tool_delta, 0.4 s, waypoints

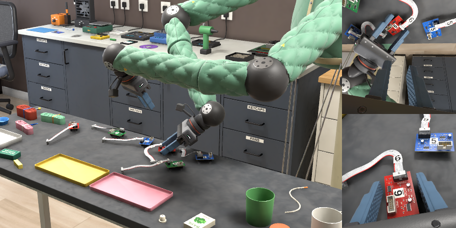R -24 703 1610, -79 62 2, 2 0 100, 52. L -80 533 1591, 44 85 30, -57 1 82, 25. Camera 1521, 0 34 94, 100 0 0

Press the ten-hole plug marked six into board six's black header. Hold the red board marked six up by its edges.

R500500493 L500501500
